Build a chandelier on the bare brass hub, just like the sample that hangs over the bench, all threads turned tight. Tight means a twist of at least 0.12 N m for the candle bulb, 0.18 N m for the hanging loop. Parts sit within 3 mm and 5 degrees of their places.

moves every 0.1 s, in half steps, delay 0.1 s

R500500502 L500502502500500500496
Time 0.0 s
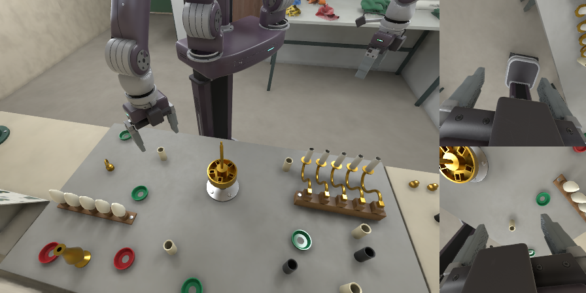C549 R455601345500600499424499435094e470494390 L626592412500600500424500435094e590493454

R499494506500502500500 L499496506
R499482510500504500500 L493490511500500500460
R493470533500510500500 L482486524500502500460
R488460561500516500500 L466486542500504500474
R481456590500524500500 L455490557500506500500
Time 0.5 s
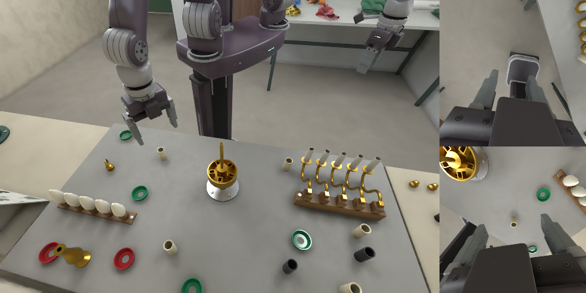C549 R454597349500600499420499439094e471492394 L623589415501600500423500436036e588491456

R477458611500532500500 L452494561500506502500
R476464621502536500500 L461500550
R478468623504538500500e520458580 L473508533e487492515
R479474617504534500500 L487510515
R480482604504528500500
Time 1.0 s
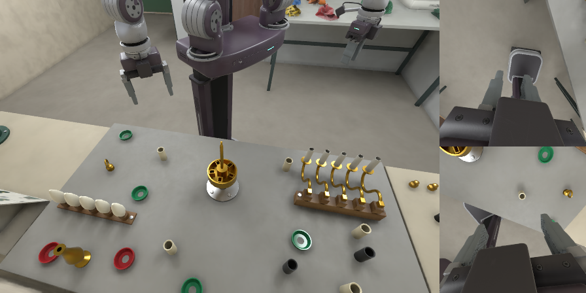C549 R449587375500600498407500462094e475481416 L614589427500600500421500438034e581485464

R484494580504520500500
R491504553504512502500
R495510529502506502500
hold
R498504502502500500500
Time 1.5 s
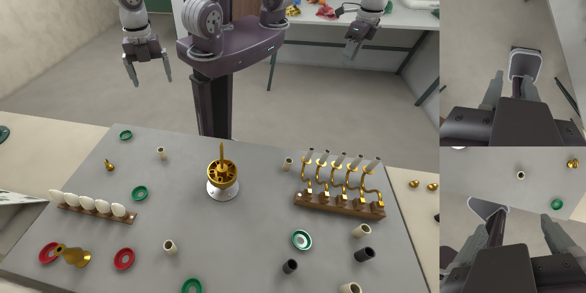C549 R445586393500600499402500478094e479479425 L614589427500600500421500438034e581485464

hold
R500502502
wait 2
R500504504 L498504504
hold
L500502502
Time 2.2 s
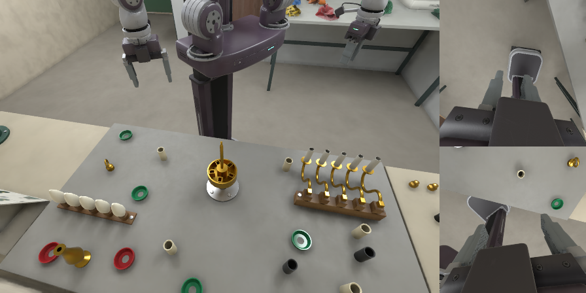C549 R445586393500600500403500478094e479479425 L614589427500600500421500438034e581485464

hold
hold
B500500499
B501501494
B503502485
B505503474
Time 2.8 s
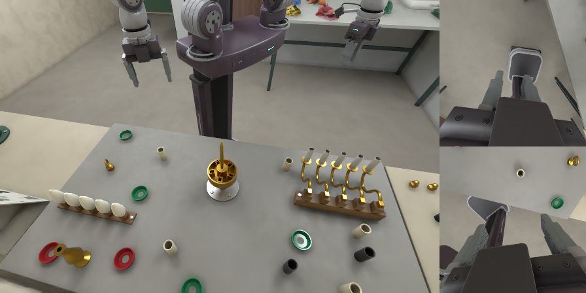C549 R445586394500600500402500478094e479479425 L613589427500600500421500439034e581485464

B507504463
B509505453
R500502500 B511506444
B512507437
B513508430
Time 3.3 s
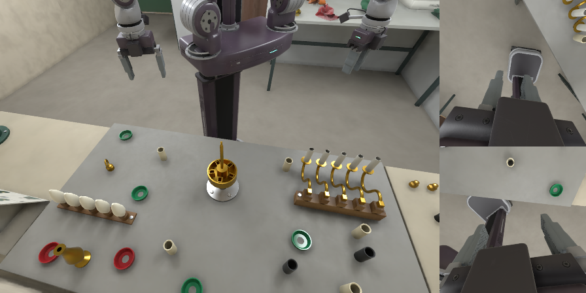C549 R437586404500600500400500495094e477479429 L609589408500600500412500453034e584485452

B515508425
B516508420
B516508418
B516509416
B516509417
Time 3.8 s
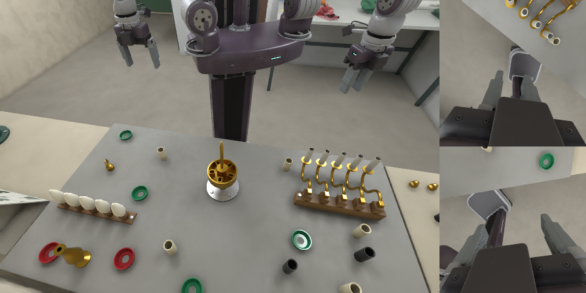C549 R429586423500600500403500523094e474479436 L596589380500600500402500479034e583485430

B516509418
B515508422
B514508426
B513507432
B512507439
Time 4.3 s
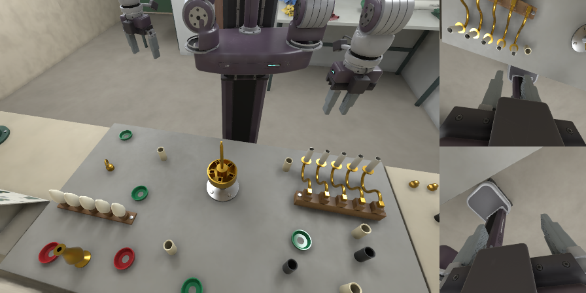C549 R427586444500600500413500549094e473479444 L575589356500600500400500507034e576485407

B510506447
B508505457
B507503467
B505502477
B502501488
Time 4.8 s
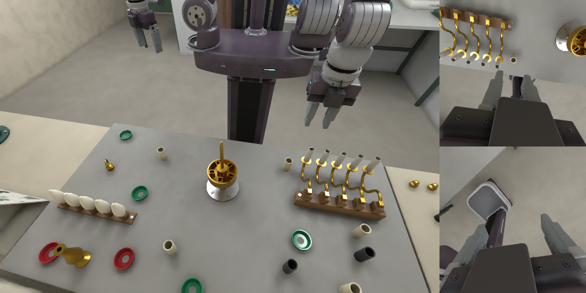C549 R428586456500600500422500562094e474479449 L560589345500600500403500523034e569485394

hold
hold
hold
hold
hold
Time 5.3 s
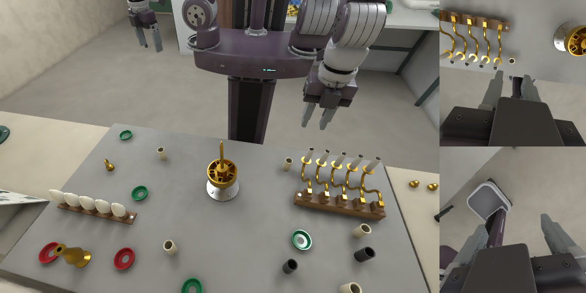C549 R428586458500600500423500563094e474479450 L558589345500600500403500524034e568485393

L507508493
L515520486
L524550476498498500500
L529580469
L533606465496498500500
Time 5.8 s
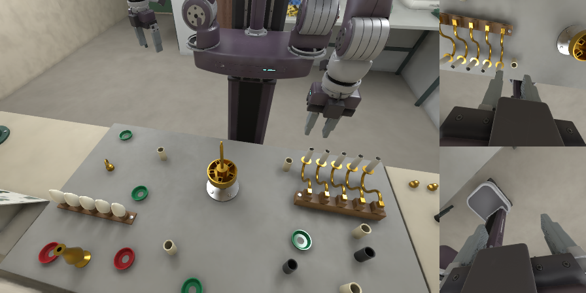C549 R428586458500600500423500563094e474479450 L561596341500600500403500524034e568488389

L533618465496496500500
L529616469496496500500
L524604476
L517576484
L511548493496498498500
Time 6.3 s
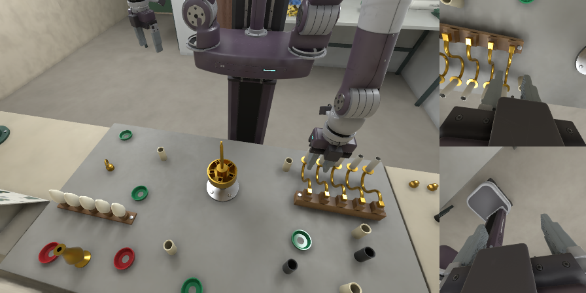C549 R428586457500600500423500563094e474479450 L569624333499600499402499522034e571506370

L506522497
hold
L500502500
hold
L500504500
L500510502
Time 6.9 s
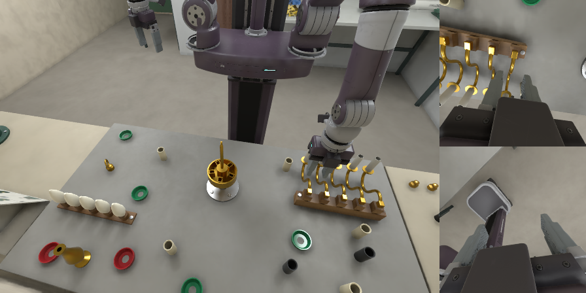C549 R428586457500600500423500563094e474479450 L569628332500600497402500521034e571511366

L500522502
L502544502
L502562500
L502570502500502502500
L502568500
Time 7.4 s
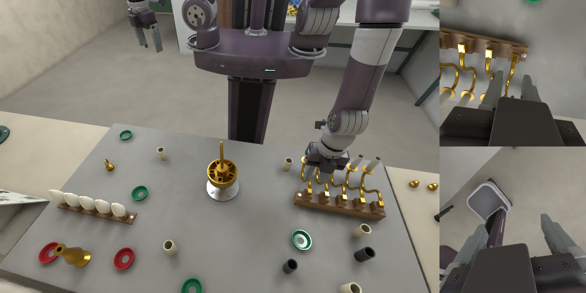C549 R428586458500600500423500563094e474479450 L570636332500600498402500521034e571517363

L502552502498500500500
L500532502
L498514502
L500506502
hold
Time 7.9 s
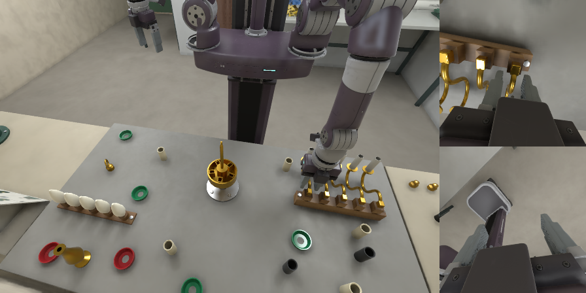C549 R428586457500600500423500563094e474479450 L570647332499600497402500521034e571526359

hold
L500502502500500500466
hold
hold
hold
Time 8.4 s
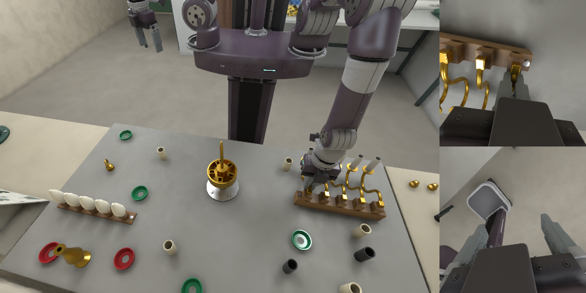C549 R428586457500600500423500563094e474479450 L570647332499600497402500521009e571526359

L500498502
L500488502
L500472502
L500450502
L497438506500496500500
L478434524500484500500
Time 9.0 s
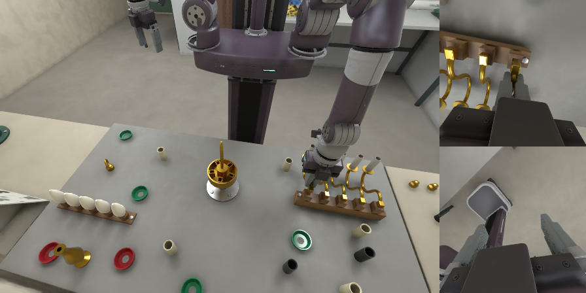C549 R428586457500600500423500563094e474479450 L570642332499600497402500521009e571522361

L454436545502468500500
L430448561502452502500
L410460569502440502500
L400470570504432502500
L394474565504428502500
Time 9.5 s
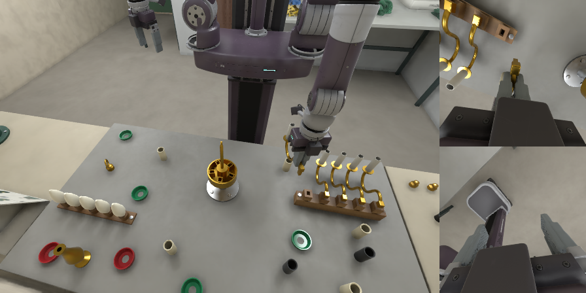C549 R428586457500600500423500563094e474479450 L556627343500600496401500488009e562507372

L389478555502424504500
L384480546502422504500
L380482530502420504500
L375482516502418502500
L374484502502420502500
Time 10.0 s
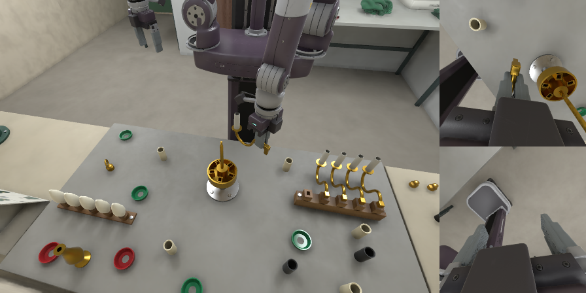C549 R428586458500600500423500563094e474479450 L527620356501600498430499428009e544502383

L372488490502424504500
L375494478502430504500
L380502470500436502500
L394518466500446502500
L413532470500458504500
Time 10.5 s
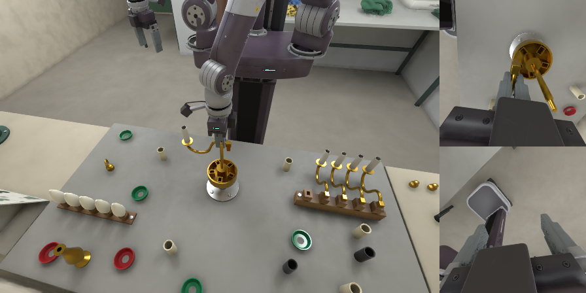C549 R428586458500600500423500563094e474479450 L498617354501600500483500401009e528510385

L446536481498474504500
L477532490498488502500
L496520496
hold
hold
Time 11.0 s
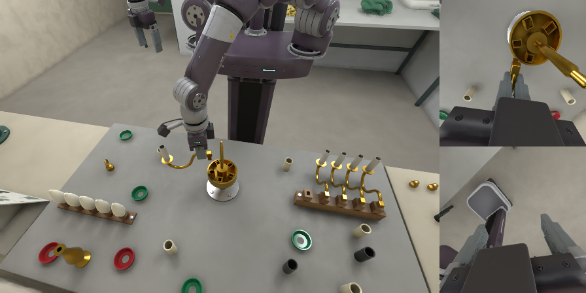C549 R428586457500600500423500563094e474479450 L482624349501600500510500400009e521522382

hold
L505508487
L507516473
L510526463498500500500
L510528463
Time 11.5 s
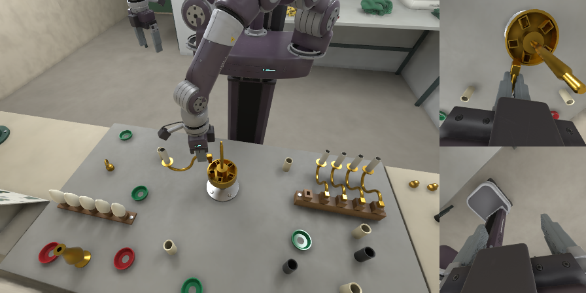C549 R428586458500600500423500563094e474479450 L483626346501600500510500400009e521524380

L510524477498500498500
L505514493
L502510502
L500508504
L502508502500500502500
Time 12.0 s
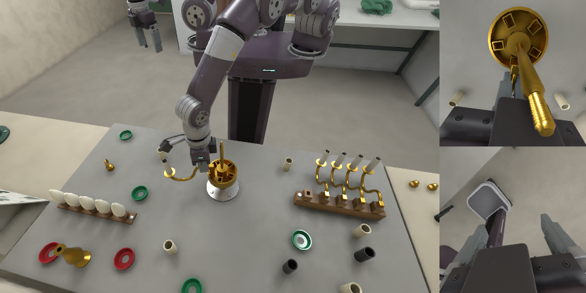C549 R428586457500600500423500563094e474479450 L484631341502600499510499400009e521530377

L504508502
L504506500
hold
hold
L504510502
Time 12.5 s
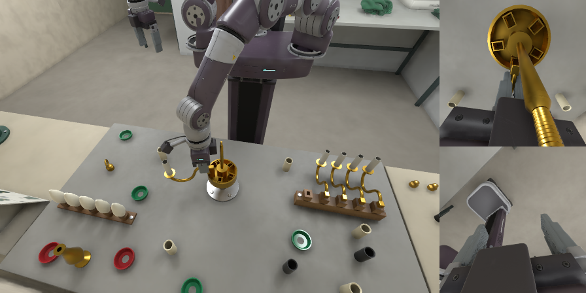C549 R428586457500600500423500563094e474479450 L484632341501600500510499401009e521531377

L504518502
L504520502
L504516502
L504510502
hold
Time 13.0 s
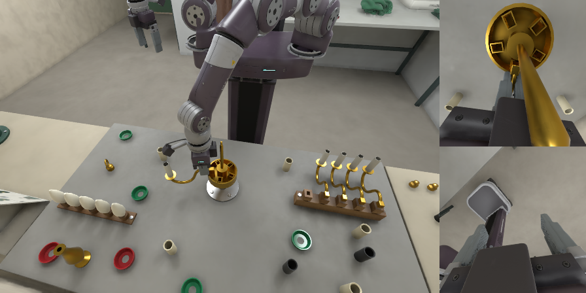C549 R428586457500600500423500563094e474479450 L484635341501600499510499400009e520533377

hold
hold
L502500500
hold
hold
hold
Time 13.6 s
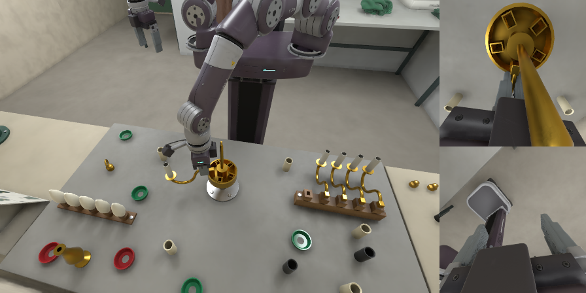C549 R428586457500600500423500563094e474479450 L484636341501600499510499400009e520533377

L502500502
hold
hold
hold
L502502502500500500521
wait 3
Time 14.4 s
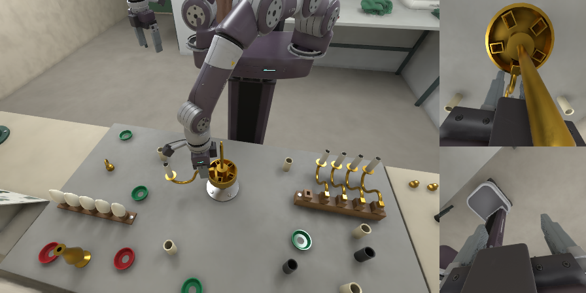C549 R428586457500600500423500563094e474479450 L484636341502600499510499400030e520533377

L502498500
L502488502
L502470502
L502442502500502500500
L504414502500504500500
L511392505500506500500
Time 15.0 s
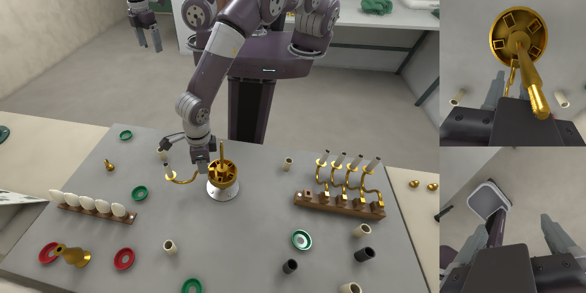C549 R428586457500600500423500563094e474479450 L484627341501600499509499400030e521528378

L519378508500508500500
L536376515502514500500
L552384521502522498500
L579408528502536498500
L602436534502548498503
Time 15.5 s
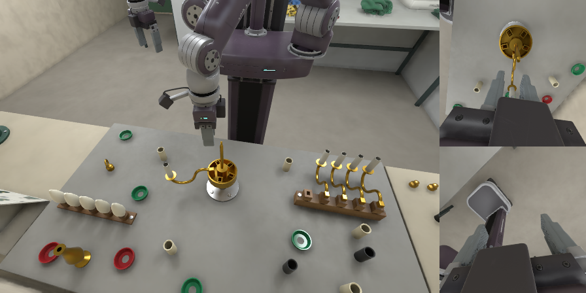C549 R428586457500600500423500563094e474479450 L492597344501600498495498400030e531506385

L620476534502558498500
L628508532502564498500
L627534524502568498500
L624548514502570498500
L623558502502572498500
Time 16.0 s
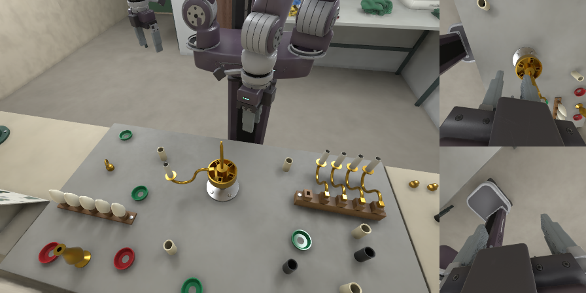C549 R428586458500600500423500563094e474479450 L522596351500600498444498417033e548491393

L622562492500570498500
L619562480500570498500
L616562471500568498500
L613564463500566498500
L612564455498564498500
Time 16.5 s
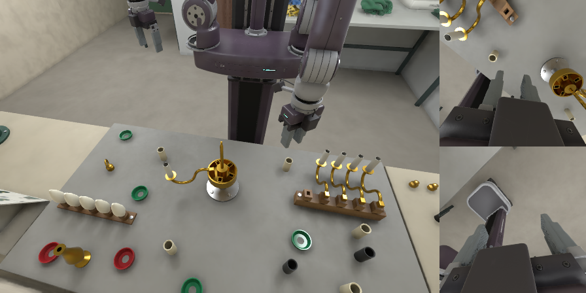C549 R428586458500600500423500563094e474479450 L552611347499600498406499465033e561495384

L607564447498560498500
L603566446498554498500
L591564447498546496500
L574560453498536496500
L549548467498524498500
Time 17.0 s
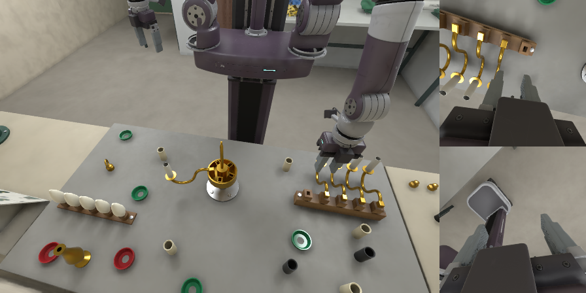C549 R428586457500600500423500563094e474479450 L576625334499600498400499510033e576509369

L528534483498514498500
L512516495
hold
L500502500
hold
